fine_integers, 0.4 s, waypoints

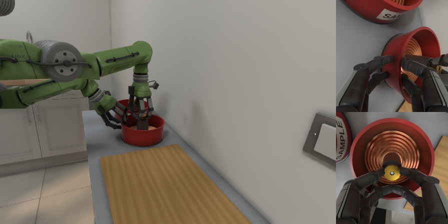R 546 131 981, 0 0 -100, 43 -90 0, 22, tips 18 -19 145, 18 20 145, -18 4 140, -18 -5 140. L 479 179 933, 62 2 -78, 73 -37 57, 4, tips 18 14 146, 18 -6 145, -18 -12 145, -18 6 146. Base. Camera 398 -603 1293, 32 88 -36, 94 -32 7
54594,13070,98085,30631,6861,39,2247,1821,-1865,14519,1842,1982,14540,-1842,442,13960,-1842,-484,13971,47892,17867,93287,22078,15061,7888,421,1841,1417,14584,1842,-604,14535,-1842,-1249,14482,-1842,602,14602,0,0,0

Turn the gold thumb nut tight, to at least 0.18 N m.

54615,14568,98155,30457,-7434,-22,840,1811,-224,13923,1842,-701,13505,-1842,-628,13629,-1842,593,13645,47901,17829,93354,21927,15018,7940,0,1902,22,13981,1742,1397,13434,-1942,816,13401,-1942,-1190,13665,1,5,2
